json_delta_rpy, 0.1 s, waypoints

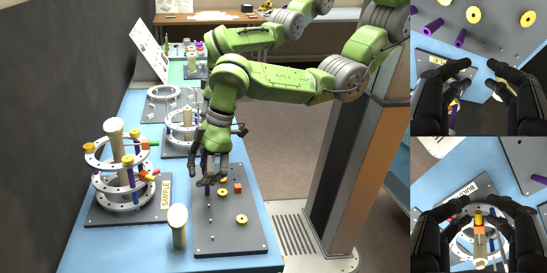R 430 53 102, 3 -2 -100, 53 85 0, 24, tips 18 -20 147, 18 20 147, -18 20 147, -18 -20 147. L 490 327 105, 24 9 -97, -38 92 0, 22, tips 18 19 146, 18 -19 146, -18 -19 146, -18 19 146. Base. Camera 524 857 564, -6 -84 -54, -100 8 0

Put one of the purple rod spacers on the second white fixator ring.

{"right": {"position": {"x": -5.2, "y": 3.2, "z": 10.3}, "rotation": {"roll": -0.1, "pitch": -0.3, "yaw": 0.1}, "grip": 0.33, "thumb": {"thumb_x": 0.0, "thumb_y": -11.0, "thumb_z": 0.0}, "index": {"index_x": 0.0, "index_y": 11.0, "index_z": 0.0}, "middle": {"middle_x": 0.0, "middle_y": 11.0, "middle_z": 0.0}, "ring": {"ring_x": 0.0, "ring_y": -11.0, "ring_z": 0.0}}, "left": {"position": {"x": 0.4, "y": -10.3, "z": 1.0}, "rotation": {"roll": -0.1, "pitch": 0.0, "yaw": 0.3}, "thumb": {"thumb_x": 0.0, "thumb_y": 0.2, "thumb_z": 0.1}, "index": {"index_x": 0.0, "index_y": -0.3, "index_z": 0.1}, "middle": {"middle_x": 0.0, "middle_y": -0.3, "middle_z": 0.1}, "ring": {"ring_x": 0.0, "ring_y": 0.3, "ring_z": 0.1}}, "base": {"forward": -0.8, "left": -0.1, "turn_left": 0.0}}
